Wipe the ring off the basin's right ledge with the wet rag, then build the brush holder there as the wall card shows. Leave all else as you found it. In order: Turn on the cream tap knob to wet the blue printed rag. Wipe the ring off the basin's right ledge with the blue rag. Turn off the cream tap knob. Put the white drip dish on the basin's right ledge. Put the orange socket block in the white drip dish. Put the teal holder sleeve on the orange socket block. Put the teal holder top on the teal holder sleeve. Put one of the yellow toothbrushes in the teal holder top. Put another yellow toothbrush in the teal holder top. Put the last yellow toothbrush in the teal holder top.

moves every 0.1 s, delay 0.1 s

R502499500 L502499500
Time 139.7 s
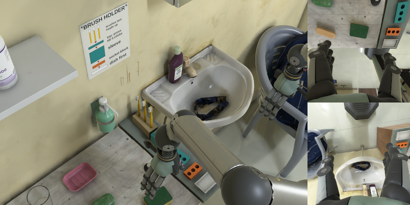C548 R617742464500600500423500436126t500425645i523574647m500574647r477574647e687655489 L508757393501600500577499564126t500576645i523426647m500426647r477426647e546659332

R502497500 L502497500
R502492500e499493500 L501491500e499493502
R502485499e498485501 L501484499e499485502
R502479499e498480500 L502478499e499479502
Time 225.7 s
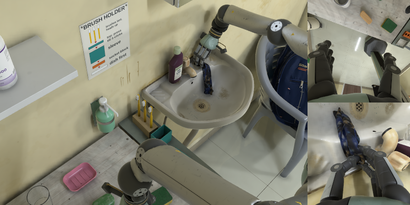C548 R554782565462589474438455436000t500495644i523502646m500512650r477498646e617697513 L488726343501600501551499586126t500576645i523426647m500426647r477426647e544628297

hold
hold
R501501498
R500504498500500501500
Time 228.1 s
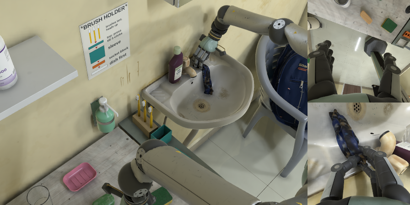C548 R553783562461588475438454436000t500498643i523500644m500514650r477496645e619696514 L488726343501600501551499586126t500576645i523426647m500426647r477426647e544628297

R498504489
R510504501
R516504509
R518504513
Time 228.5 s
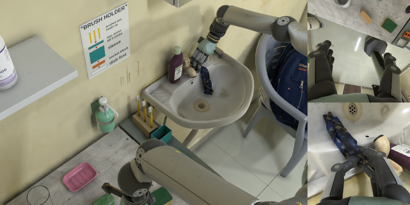C548 R551783558461588474438454436000t500498643i523501645m500514650r477496645e621695515 L488726343501600501551499586126t500576645i523426647m500426647r477426647e544628298

R509504506
R497504494
R490504487
R487504484
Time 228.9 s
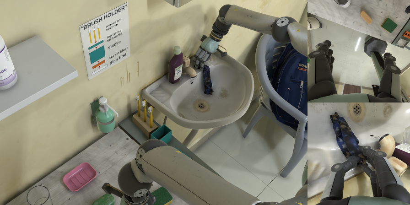C548 R554783561461588474438454436000t500498643i523500644m500514650r477496645e621695515 L488726343501600501551499586126t500576645i523426647m500426647r477426647e544628297

R495504492
R506504504
R513504512
R515504516
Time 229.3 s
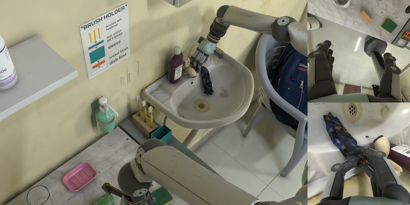C548 R551784558461588474438454436000t500498642i523501645m500514650r477496645e621695515 L488726343501600501551499586126t500576645i523426647m500426647r477426647e544628298

R507504508
R496504497
R488504490
R485504487
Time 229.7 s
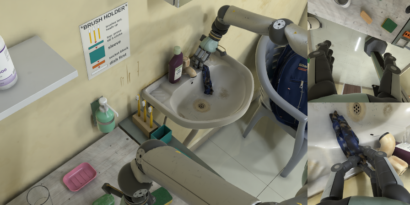C548 R553783562461588474438454436000t500498643i523501645m500514650r477496645e618696514 L488726343501600501551499586126t500576645i523426647m500426647r477426647e544628298

R492504495
R503504505
R511504513
R514503517
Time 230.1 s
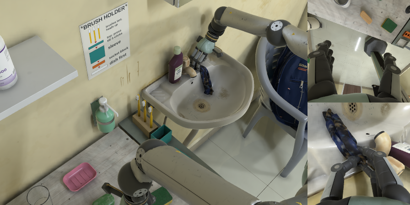C548 R550783560462589474438454436000t500498643i523500644m500514650r477496645e616697512 L488726343501600501551499586126t500576645i523426647m500426647r477426647e544628298

R512503512
hold
hold
R504503501
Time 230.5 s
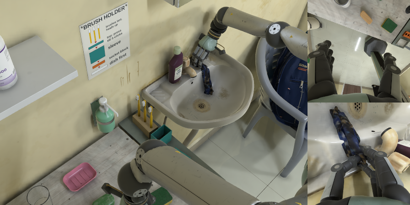C548 R553784565461588474438454436000t500498643i523503646m500514650r477496645e616698512 L488726343501600501551499586126t500576645i523426647m500426647r477426647e544628297

hold
hold
hold
hold
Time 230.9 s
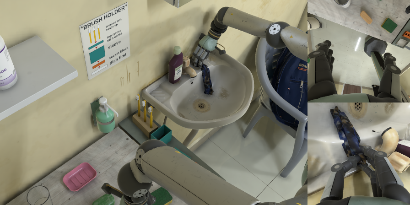C548 R553783565461588474438454436000t500498643i523503646m500514650r477496645e616698512 L488726343501600501551499586126t500576645i523426647m500426647r477426647e544628297

hold
hold
hold
hold
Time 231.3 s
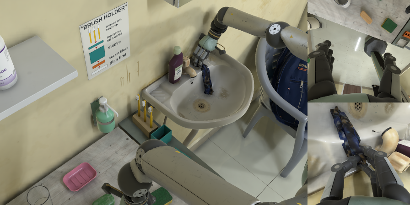C548 R553783565461588474438454436000t500498643i523503646m500514650r477496645e616698512 L488726343501600501551499586126t500576645i523426647m500426647r477426647e544628297

hold
hold
hold
hold
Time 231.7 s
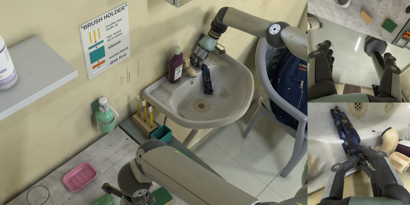C548 R553783565461588474438454436000t500498643i523503646m500514650r477496645e616698512 L488726343501600501551499586126t500576645i523426647m500426647r477426647e544628297

hold
hold
hold
hold
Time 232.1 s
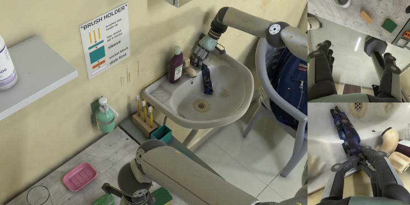C548 R553783565461588474438454436000t500498643i523503646m500514650r477496645e616698512 L488726343501600501551499586126t500576645i523426647m500426647r477426647e544628297

hold
hold
hold
hold
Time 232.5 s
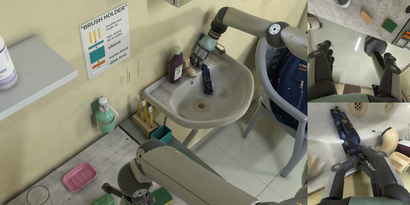C548 R553783565461588474438454436000t500498643i523503646m500514650r477496645e616698512 L488726343501600501551499586126t500576645i523426647m500426647r477426647e544628297

hold
hold
hold
hold
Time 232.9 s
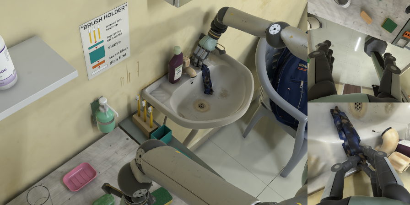C548 R553783565461588474438454436000t500498643i523503646m500514650r477496645e616698512 L488726343501600501551499586126t500576645i523426647m500426647r477426647e544628297

hold
hold
hold
hold
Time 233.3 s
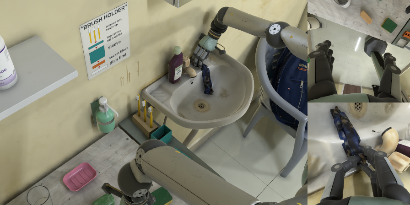C548 R553783565461588474438454436000t500498643i523503646m500514650r477496645e616698512 L488726343501600501551499586126t500576645i523426647m500426647r477426647e544628297

hold
hold
hold
hold
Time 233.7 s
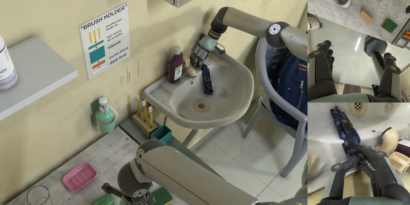C548 R553783565461588474438454436000t500498643i523503646m500514650r477496645e616698512 L488726343501600501551499586126t500576645i523426647m500426647r477426647e544628297

hold
hold
hold
hold
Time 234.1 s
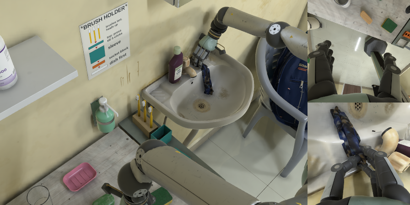C548 R553783565461588474438454436000t500498643i523503646m500514650r477496645e616698512 L488726343501600501551499586126t500576645i523426647m500426647r477426647e544628297

hold
hold
hold
hold
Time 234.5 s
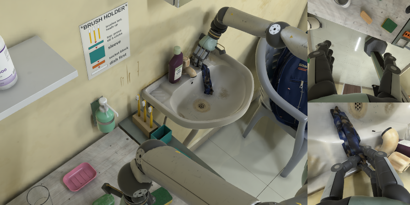C548 R553783565461588474438454436000t500498643i523503646m500514650r477496645e616698512 L488726343501600501551499586126t500576645i523426647m500426647r477426647e544628297

hold
hold
hold
hold
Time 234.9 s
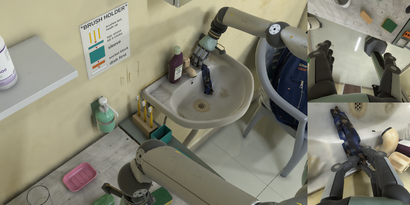C548 R553783565461588474438454436000t500498643i523503646m500514650r477496645e616698512 L488726343501600501551499586126t500576645i523426647m500426647r477426647e544628297

hold
hold
hold
hold
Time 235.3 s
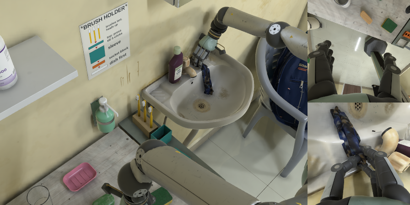C548 R553783565461588474438454436000t500498643i523503646m500514650r477496645e616698512 L488726343501600501551499586126t500576645i523426647m500426647r477426647e544628297

hold
hold
hold
hold
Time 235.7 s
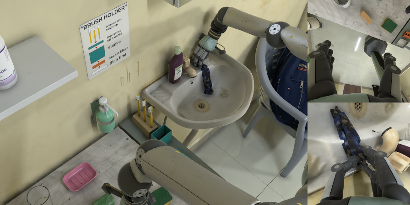C548 R553783565461588474438454436000t500498643i523503646m500514650r477496645e616698512 L488726343501600501551499586126t500576645i523426647m500426647r477426647e544628297

hold
hold
hold
hold
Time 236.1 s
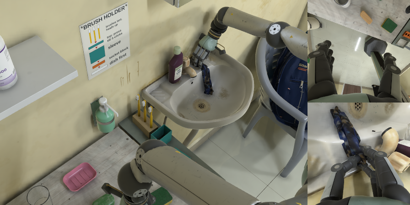C548 R553783565461588474438454436000t500498643i523503646m500514650r477496645e616698512 L488726343501600501551499586126t500576645i523426647m500426647r477426647e544628297

hold
hold
R504495498
R506490496501501499500
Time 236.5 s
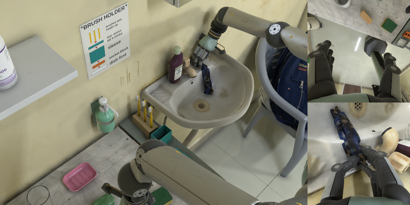C548 R553783565461588474438454436000t500498643i523503646m500514650r477496645e616698512 L488726343501600501551499586126t500576645i523426647m500426647r477426647e544628297

R510486491502501498500t500503499i500499500m500486495e522479515
R514484483504500495500t500500501i500501501m500488496r500502501e539474523
R516485476507500492500t500501500e546478522
R517492471510500490500r500501501
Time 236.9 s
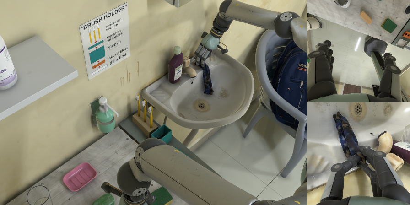C548 R556779562464591477436459435000t500497643i523501645m500514650r477496645e627690519 L488726344501600501551499586126t500576645i523426647m500426647r477426647e544628297

R517497468511499488500
R517499467511499487500
R516500468510500488500
R516499470510500488500
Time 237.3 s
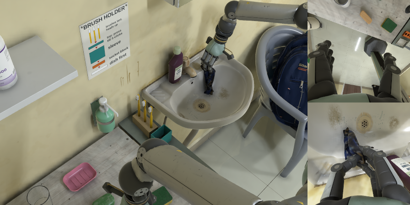C548 R564777550480598492431481430000t500496644i523502646m500513650r477497646e642685524 L488726343501600501551499586126t500576645i523426647m500426647r477426647e544628297

R513499477508500491500
R509499485505500494500
R506500492
R503500496501500498500
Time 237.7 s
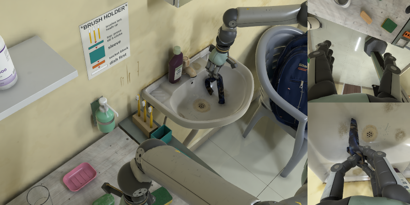C548 R569777540494600505429499429000t500496644i523502646m500513650r477497646e643683524 L488726343501600501551499586126t500576645i523426647m500426647r477426647e544628297

hold
hold
hold
hold
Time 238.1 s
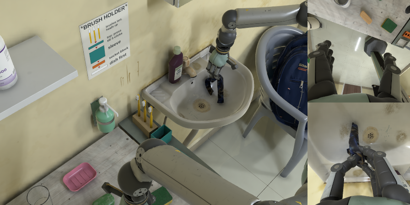C548 R570777539495600506429501429000t500496644i523502646m500513650r477497646e642683524 L488726343501600501551499586126t500576645i523426647m500426647r477426647e544628297

hold
hold
R501500500
hold
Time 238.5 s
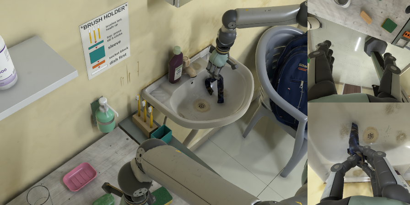C548 R570777539495600506429501429000t500496644i523502646m500513650r477497646e642683524 L488726343501600501551499586126t500576645i523426647m500426647r477426647e544628297

R501499500
hold
hold
hold
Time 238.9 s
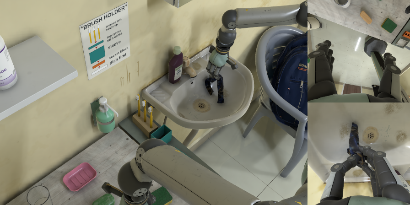C548 R570777540495600505429501429000t500496644i523502646m500513650r477497646e642683524 L488726343501600501551499586126t500576645i523426647m500426647r477426647e544628297

hold
hold
hold
hold
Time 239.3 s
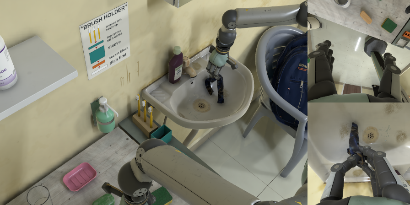C548 R570777540495600505429501429000t500496644i523502646m500513650r477497646e642683524 L488726343501600501551499586126t500576645i523426647m500426647r477426647e544628297

hold
hold
hold
hold
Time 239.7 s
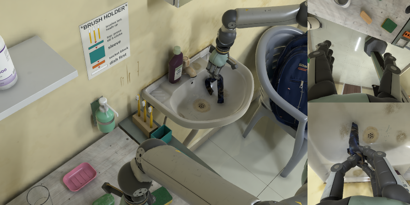C548 R570777540495600505429501429000t500496644i523502646m500513650r477497646e642683524 L488726343501600501551499586126t500576645i523426647m500426647r477426647e544628297

hold
hold
hold
hold
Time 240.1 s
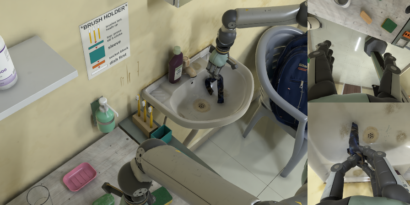C548 R570777540495600505429501429000t500496644i523502646m500513650r477497646e642683524 L488726343501600501551499586126t500576645i523426647m500426647r477426647e544628297

hold
hold
hold
hold
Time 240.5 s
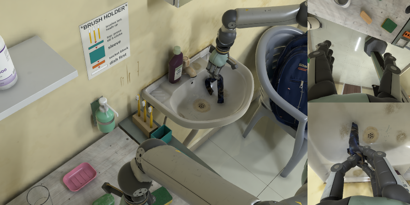C548 R570777540495600505429501429000t500496644i523502646m500513650r477497646e642683524 L488726343501600501551499586126t500576645i523426647m500426647r477426647e544628297

hold
hold
hold
hold
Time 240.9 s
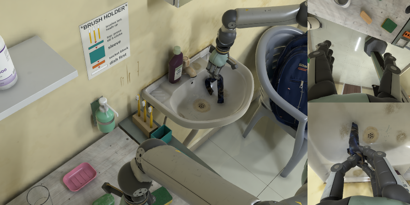C548 R570777540495600505429501429000t500496644i523502646m500513650r477497646e642683524 L488726343501600501551499586126t500576645i523426647m500426647r477426647e544628297

hold
hold
hold
hold
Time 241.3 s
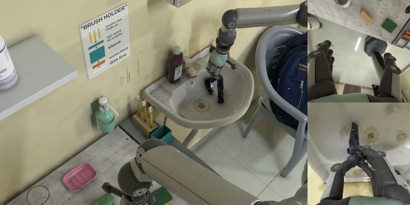C548 R570777540495600505429501429000t500496644i523502646m500513650r477497646e642683524 L488726343501600501551499586126t500576645i523426647m500426647r477426647e544628297

R501503492
R501506482501500501500
R502510471502500502500
R503514464502500503500
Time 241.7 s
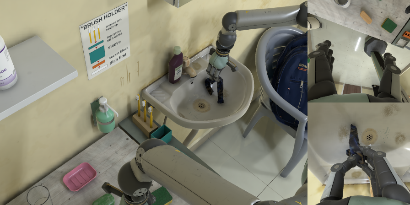C548 R570779536495600506429501429000t500496644i523502646m500513650r477497646e643684524 L488726343501600501551499586126t500576645i523426647m500426647r477426647e544628297

R502519462503500505500
R498523468505499506500e501509500
R492529483508500508500
R487532498510500510500
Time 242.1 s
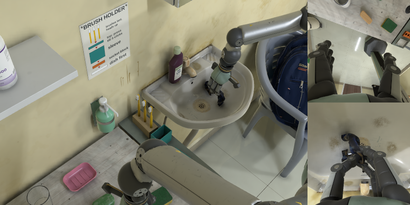C548 R570787521488599511430500429000t500496644i523502646m500513650r477497646e645688524 L488726343501600501551499586126t500576645i523426647m500426647r477426647e544628297

R486532508510500511500
R485529513510500511500t500503499
R485523515510500511500t500504498i500499499m500488495r500499499
R484519516510500510500t500505498
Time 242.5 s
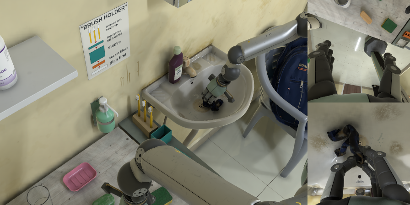C548 R563800523474593526429500429000t500496644i523502646m500513650r477497646e645695523 L488726343501600501551499586126t500576645i523426647m500426647r477426647e544629298

R484514517509500509500m500487495
R484511516508499508500t500506497i500499499r500499499
R487508514506499507500
R492505510504500505500e494505497
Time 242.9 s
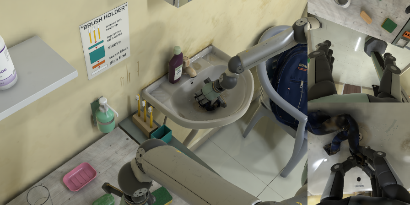C548 R555807530462585537430500429000t500496644i523501645m500513650r477496645e643701522 L488726343501600501551499586126t500576645i523426647m500426647r477426647e544629297

R496502505503500503500t500505498
R498500502t500502499i500502501m500489495r500502501
R500500501501500501500t500501500m500489496
hold
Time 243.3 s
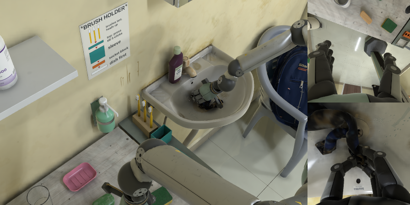C548 R552809533459581541430500429000t500496644i523500645m500513650r477496644e642703521 L488726343501600501551499586126t500576645i523426647m500426647r477426647e544628297

hold
hold
hold
hold
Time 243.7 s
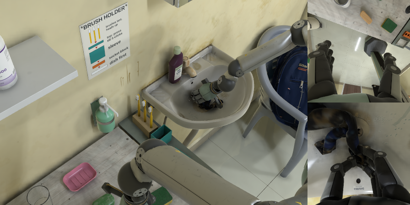C548 R552809534458581541430500429000t500495644i523502645m500512650r477497645e642703521 L488726343501600501551499586126t500576645i523426647m500426647r477426647e544628297

hold
hold
hold
hold
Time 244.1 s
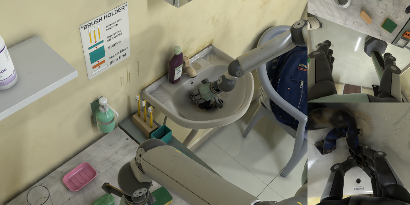C548 R552809534458581541430500429000t500495644i523502645m500512650r477497645e642703521 L488726343501600501551499586126t500576645i523426647m500426647r477426647e544628297

hold
hold
hold
hold
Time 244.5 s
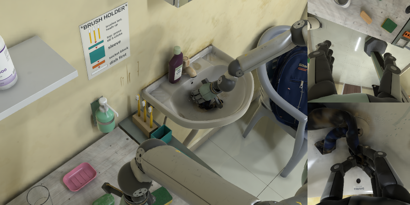C548 R552809534458581541430500429000t500495644i523502645m500512650r477497645e642703521 L488726343501600501551499586126t500576645i523426647m500426647r477426647e544628297

hold
hold
hold
hold
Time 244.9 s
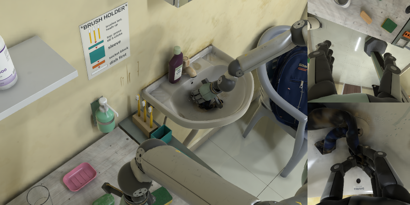C548 R552809534458581541430500429000t500495644i523502645m500512650r477497645e642703521 L488726343501600501551499586126t500576645i523426647m500426647r477426647e544628297

hold
hold
hold
hold
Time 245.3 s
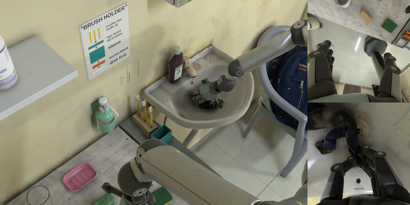C548 R552809534458581541430500429000t500495644i523502645m500512650r477497645e642703521 L488726343501600501551499586126t500576645i523426647m500426647r477426647e544628297

hold
hold
hold
hold
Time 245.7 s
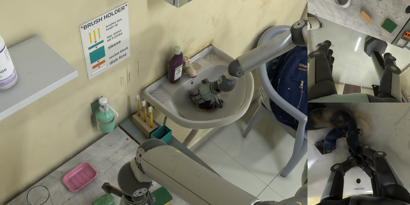C548 R552809534458581541430500429000t500495644i523502645m500512650r477497645e642703521 L488726343501600501551499586126t500576645i523426647m500426647r477426647e544628297

hold
hold
hold
Rt500500499i500502501m500492496r500503501
